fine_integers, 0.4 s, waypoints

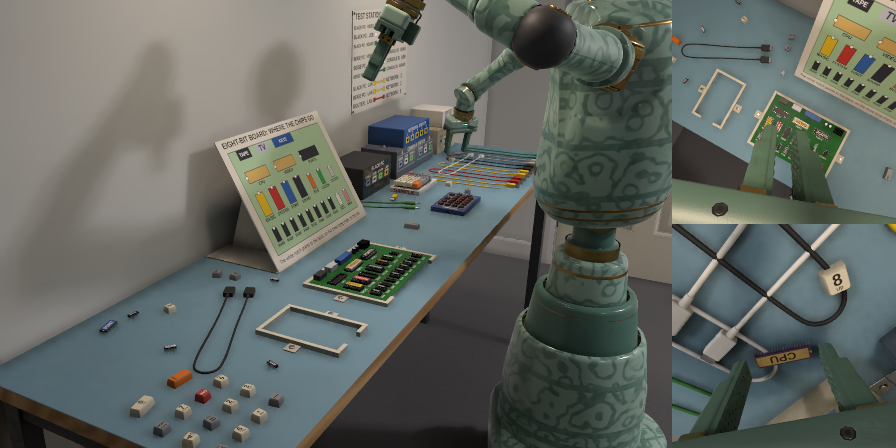R 372 -730 26, 15 -19 -97, 79 61 0, 61. L 489 364 418, 42 12 -90, 2 -99 -12, 14. Base. Camera 275 1586 574, 21 -92 -34, -97 -22 0
37184,-72964,2561,12934,26191,-1569,6095,48936,36362,41809,-29486,85,-6450,1433,0,0,0

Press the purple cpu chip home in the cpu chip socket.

37234,-73005,1839,12914,26185,-1588,6095,48921,36360,41816,-29491,82,-6453,1433,1,-12,0
